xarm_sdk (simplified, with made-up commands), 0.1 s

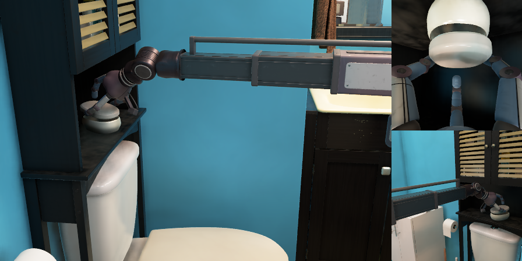R 804 -624 97, 47 -70 -54, 87 26 42, 70, tips 0 -52 147, 50 33 149, -14 8 147. Camera 978 741 456, -32 -89 -33, -94 34 -1
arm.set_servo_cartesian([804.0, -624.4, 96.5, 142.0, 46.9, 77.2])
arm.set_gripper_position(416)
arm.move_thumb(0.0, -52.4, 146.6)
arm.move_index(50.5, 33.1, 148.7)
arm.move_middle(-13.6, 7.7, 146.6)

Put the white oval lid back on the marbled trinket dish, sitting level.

arm.set_servo_cartesian([803.4, -625.7, 97.0, 142.0, 46.9, 76.7])
arm.set_gripper_position(328)
arm.move_thumb(0.0, -40.7, 145.9)
arm.move_index(39.0, 19.5, 148.9)
arm.move_middle(-13.7, 7.2, 146.8)
